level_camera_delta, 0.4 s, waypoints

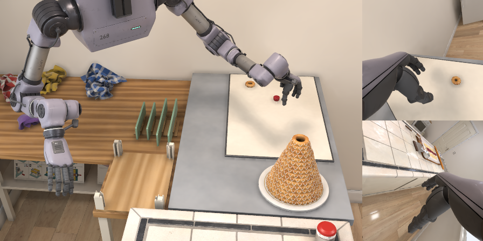R -406 1001 1070, -24 96 -15, 53 0 -85, 96, tips 15 -12 123, 26 105 124, 5 106 125, -16 106 122, -40 102 103. L 416 1053 1583, 1 100 0, -71 0 -71, 63, tips 15 -8 125, 24 -86 125, 5 -86 125, -11 -40 66, -27 -37 60. Base. Camera 1253, -2 59 81, 100 3 0

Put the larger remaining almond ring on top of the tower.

R500500500500500500500t500500500i500500500m500500500r500500500 L484543641500460500501t500500500i500500500m500500500r500500500l500501500
